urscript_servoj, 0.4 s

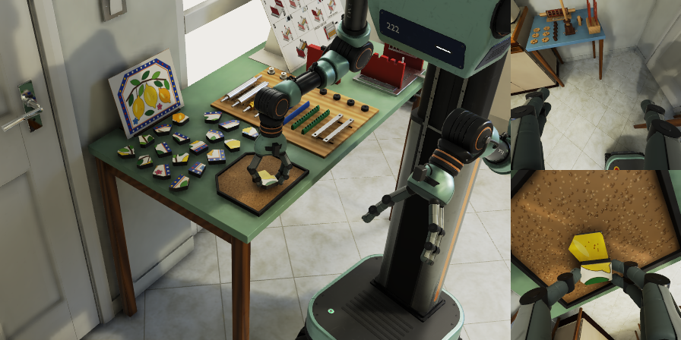R joints -21 10 110 14 -84 -156, 321 -260 34, 8 8 -99, -93 36 -4, 40, tips 0 -29 146, 12 28 147, -12 29 147. L joints -11 6 140 3 -83 89, 470 250 298, 71 1 -70, -6 -100 -8, 126, tips 0 75 145, 12 -74 147, -12 -74 147. Torso joints 859. Base. Camera 1242 687 1130, -53 -57 -63, -75 67 2
servoj([-0.3585, 0.1753, 1.9144, 0.2432, -1.4680, -2.7211]) # right
rq_move(174) # right
set_thumb([0.000, -0.029, 0.146]) # right
set_index([0.012, 0.028, 0.147]) # right
set_middle([-0.012, 0.029, 0.147]) # right
servoj([-0.1937, 0.1041, 2.4423, 0.0502, -1.4528, 1.5535]) # left
rq_move(0) # left
set_thumb([0.000, 0.075, 0.145]) # left
set_index([0.012, -0.074, 0.147]) # left
set_middle([-0.012, -0.074, 0.147]) # left
set_torso([0.859])
set_base([0.000, 0.000, 0.0000])

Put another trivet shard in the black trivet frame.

servoj([-0.3548, 0.1702, 1.8875, 0.2389, -1.4452, -2.7293]) # right
rq_move(205) # right
set_thumb([0.000, -0.017, 0.143]) # right
set_index([0.012, 0.019, 0.145]) # right
set_middle([-0.012, 0.019, 0.145]) # right
set_base([0.000, 0.000, 0.0002])
